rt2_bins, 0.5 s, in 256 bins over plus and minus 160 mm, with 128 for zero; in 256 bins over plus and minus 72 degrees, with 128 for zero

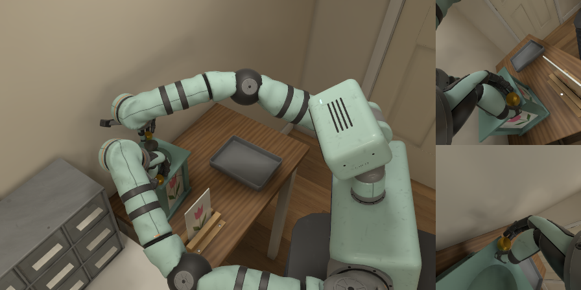R 663 -178 197, 0 1 -100, 5 -100 -1, 34, tips 13 16 105, 20 63 106, 5 63 106. L 577 -33 197, 0 0 -100, 22 98 0, 33, tips 12 -17 104, 20 -62 105, 5 -63 105. Base. Camera 282 552 990, 16 -67 -72, -97 -23 0

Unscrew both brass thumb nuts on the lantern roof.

0 128 128 128 128 128 128 232 128 132 128 128 122 127 128 122 127 128 128 128 128 128 128 201 128 122 127 128 133 127 128 133 127 128 128 128
